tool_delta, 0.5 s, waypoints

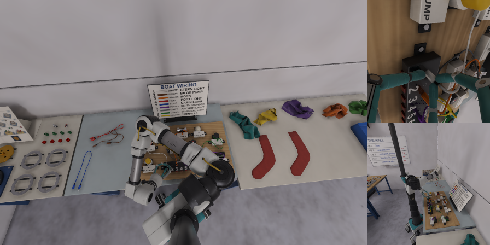R -120 1054 205, 28 73 62, 28 -68 68, 18, tips 0 -13 200, 8 15 199, -8 14 199. Base. Camera 1101, 0 88 47, 100 0 0

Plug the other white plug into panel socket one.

R499512499502500500506t500495500i505500500m496500500 B500500500
